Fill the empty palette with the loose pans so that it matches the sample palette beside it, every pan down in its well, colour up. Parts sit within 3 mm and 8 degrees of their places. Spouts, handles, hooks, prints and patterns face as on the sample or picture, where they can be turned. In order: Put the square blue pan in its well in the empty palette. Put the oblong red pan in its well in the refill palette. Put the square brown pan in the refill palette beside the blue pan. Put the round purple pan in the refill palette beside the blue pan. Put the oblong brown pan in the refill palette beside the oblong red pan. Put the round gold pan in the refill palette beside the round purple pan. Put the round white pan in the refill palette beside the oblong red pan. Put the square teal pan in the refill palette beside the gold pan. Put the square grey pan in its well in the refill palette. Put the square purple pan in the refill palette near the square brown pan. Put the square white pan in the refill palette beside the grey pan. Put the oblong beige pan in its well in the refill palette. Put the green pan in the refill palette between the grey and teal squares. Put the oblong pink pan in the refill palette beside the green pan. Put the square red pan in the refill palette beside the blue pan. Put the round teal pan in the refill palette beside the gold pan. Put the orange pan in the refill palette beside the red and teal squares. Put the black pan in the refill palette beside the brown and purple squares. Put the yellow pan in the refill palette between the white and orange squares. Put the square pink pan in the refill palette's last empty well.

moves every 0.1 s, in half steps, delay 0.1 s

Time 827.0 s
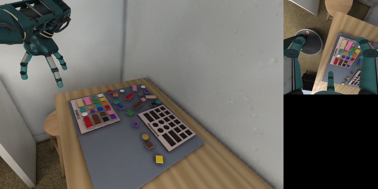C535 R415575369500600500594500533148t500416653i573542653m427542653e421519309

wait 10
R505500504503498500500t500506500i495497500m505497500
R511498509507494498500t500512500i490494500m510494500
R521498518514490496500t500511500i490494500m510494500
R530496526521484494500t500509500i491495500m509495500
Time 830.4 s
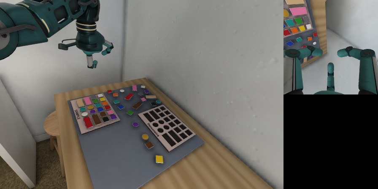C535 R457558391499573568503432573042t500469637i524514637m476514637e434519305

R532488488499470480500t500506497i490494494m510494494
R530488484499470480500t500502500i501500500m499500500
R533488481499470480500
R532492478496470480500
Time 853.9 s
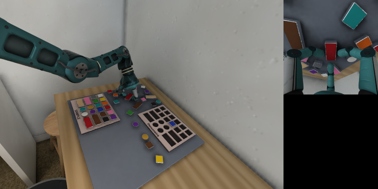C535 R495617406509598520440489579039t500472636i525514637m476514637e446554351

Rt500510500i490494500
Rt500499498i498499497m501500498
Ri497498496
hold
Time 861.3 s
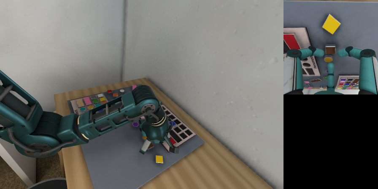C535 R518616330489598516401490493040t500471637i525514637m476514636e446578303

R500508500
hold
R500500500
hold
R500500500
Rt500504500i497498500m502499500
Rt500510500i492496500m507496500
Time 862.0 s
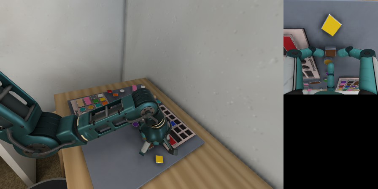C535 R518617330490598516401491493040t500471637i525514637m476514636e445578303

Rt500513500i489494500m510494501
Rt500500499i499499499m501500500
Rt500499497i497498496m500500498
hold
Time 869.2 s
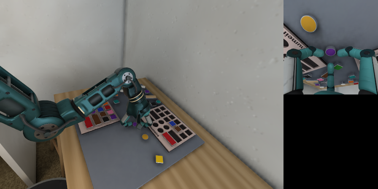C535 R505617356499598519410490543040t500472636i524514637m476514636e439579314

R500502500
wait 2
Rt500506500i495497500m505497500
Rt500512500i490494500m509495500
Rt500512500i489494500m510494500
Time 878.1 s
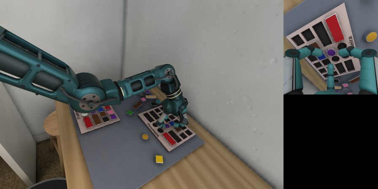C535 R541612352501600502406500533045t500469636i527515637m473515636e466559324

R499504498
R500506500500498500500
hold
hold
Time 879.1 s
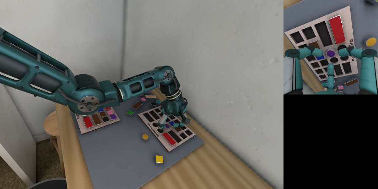C535 R541613352500600500403500523045t500469636i527515637m473515636e466560324

R502514503500496500500
R500514500
R500508500
R500504500
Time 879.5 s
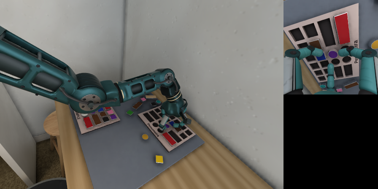C535 R541615354500600500402500519045t500469636i527515637m473515636e467559324

R501502502
R502500503
R502498503
R502498503
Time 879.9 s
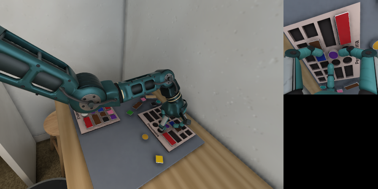C535 R542616354500600500402500519045t500469636i527515637m473515636e467559324

R502500503
R502500503
hold
R501500502
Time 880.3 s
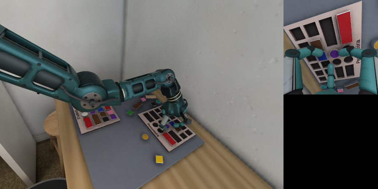C535 R542616354500600500402500519045t500469636i527515637m473515636e467558325

hold
R499496498
R498492497
R498486497
R498480497
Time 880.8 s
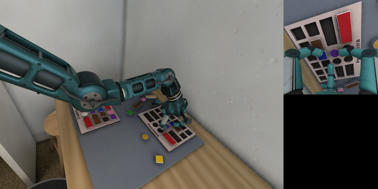C535 R542615354500600500402500519045t500469636i527515637m473515636e467558325

hold
hold
R500500500
hold
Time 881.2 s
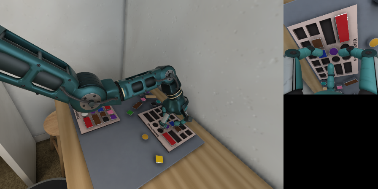C535 R542612354500600500402500519045t500469636i527515637m473515636e467559325

hold
R496498505500506500500t500500501
R489500511503514500500t500501500i497498499m503498499
R476500524507524500500i498499500m502499500
R463500534509532498500t500500499
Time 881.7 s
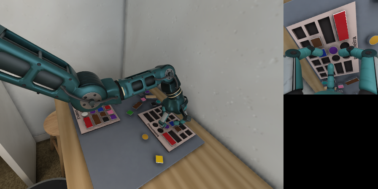C535 R541612355500600501403500524045t500469637i526515636m474515636e467558325

R454500545509536498500t500503499i497498499m503498499
R448502550507536500500t500502500i499499500m501499500
R446502552507534500500t500503500i498499499m502499499
R446500552510536500500t500501501i501501501m499501501
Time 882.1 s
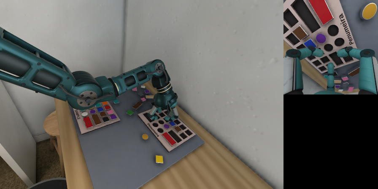C535 R532612364502600507412499547039t500471636i523514636m477513636e462560329

R446500552510536500500
R447500553510536500500
R446502552508536501500
R446500552507536500500
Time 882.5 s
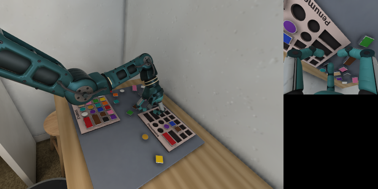C535 R520612375506599513427495568039t500472637i524514637m476514636e456561335

R453500547509534498500
R461500541510534500500
R471500528508528501500
R482500516504518499500
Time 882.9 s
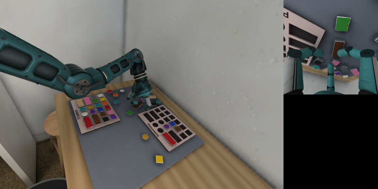C535 R510613386511598517447491585039t500472637i524514637m476514637e452560340

R492506509503508500500
R498508504
hold
R502502499
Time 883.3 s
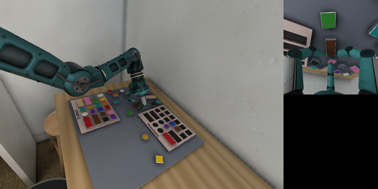C535 R508613388513597519455489589039t500472637i524514637m476514637e451560341

hold
hold
hold
R500510500
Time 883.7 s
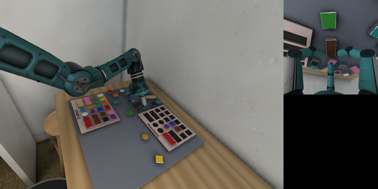C535 R508614388512597519455489588039t500472637i524514637m476514637e451560341

R500520500
R500518500
R500510500
hold
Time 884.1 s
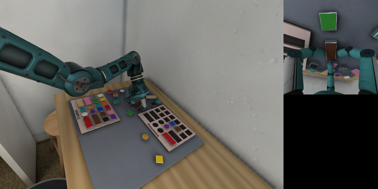C535 R508617388512597519455489588039t500472637i524514637m476514637e451560341

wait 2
Rt500506500i495497500m505497500
Rt500512500i490494500m510494500
Rt500512500i489494500m511494500
Rt500499499i498499498m501499499
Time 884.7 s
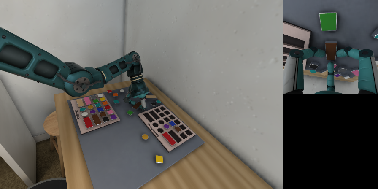C535 R508617388512597519455489588031t500477637i521512637m480512637e451560341

Rt500499496i497498495m498501498
hold
Rt500504498i496497498m501499499
R500498500t500505499
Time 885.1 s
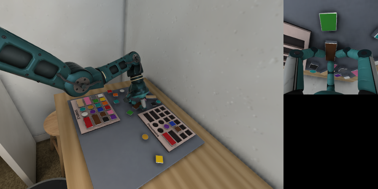C535 R508617388512597519455489588029t500476636i520512636m482510635e451560341

R500492500
R500484500
R500478500
R502474499500498500500
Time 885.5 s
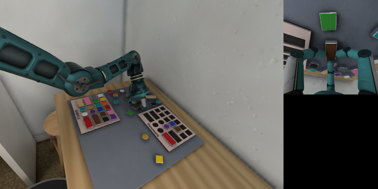C535 R508616388512597519455489588027t500477637i521512638m484509635e451560341

R505478494500494500500
R510484487500486500500
R522490476498476501500
R532492466500468500500
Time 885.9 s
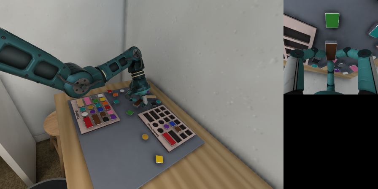C535 R509611387511597519450489586027t500477637i521512638m484509635e452560340

R539496455500466500500
R542500450500464500500
R545500447500464500500
R545500447500464500500
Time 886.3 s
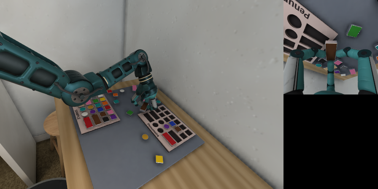C535 R517610378506598521431489571027t500477637i521512638m484509635e454564333

R545498447502466499500
R545500447502466499500
R545500447500464500500
R545500447499464498500
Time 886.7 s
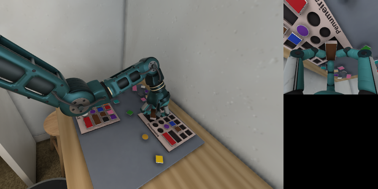C535 R526610367500597523415488551027t500477637i521512638m484509635e458565325

R544500449499464498500
R544500449500464500500
R547498449500466500500
R547498449502466499500
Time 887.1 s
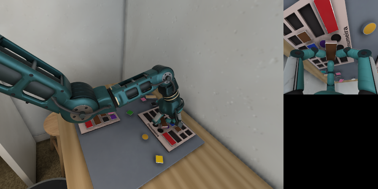C535 R536610356494598521404488526027t500477637i521512638m484509635e464564319

R540500454502464499500
R534498459500466500500
R524498472499474498500
R515500483499482498500
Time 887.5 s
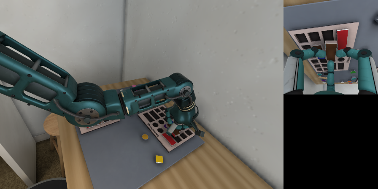C535 R544610346489597520401488501027t500477637i521512638m484509635e471559313

R505512494500490500500
R500520497
R499520498
R500512500
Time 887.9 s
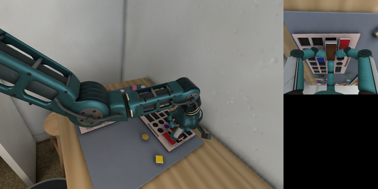C535 R546612343487597518401488492027t500477637i521512638m484509635e473558312

hold
hold
hold
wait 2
R500502500500498500500
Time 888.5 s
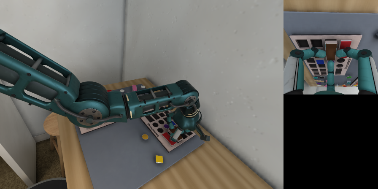C535 R546614343487597519401489492027t500477637i521512638m484509635e473558312

R500502500498496501500
R500504500t500503499i495496497
R500506500500498500500
R500506500
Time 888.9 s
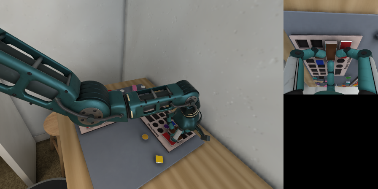C535 R546614343486598518401488490027t500477637i521512638m484509635e473558312

R499504498
hold
hold
hold
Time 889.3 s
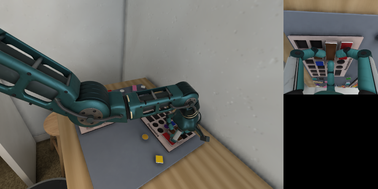C535 R546615343487597518401488490027t500476638i520512637m484509635e473558312

Rt500502499i498498499
Rt500501500i500500501
Rt500499500i501501500m499501500
Rt500498500i502501500m498501500
R500496500t500497500i503502500m497502500
R500492500m498501500
